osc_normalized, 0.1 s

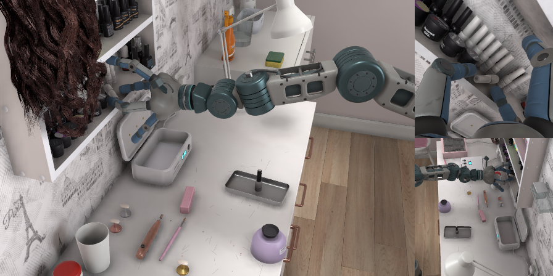R 662 709 1080, 70 71 -12, 71 -70 1, 41, tips 0 -30 158, 90 0 158, 0 30 158, -124 0 138. Camera -322 1008 1612, 74 -40 -54, -48 -88 1

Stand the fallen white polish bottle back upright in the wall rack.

[0.025, 0.001, 0.000, 0.000, 0.000, 0.000, 0.49, 0.000, 0.000, 0.000, 0.000, 0.000, 0.000, 0.000, 0.000, 0.000, 0.000, 0.000, 0.000]
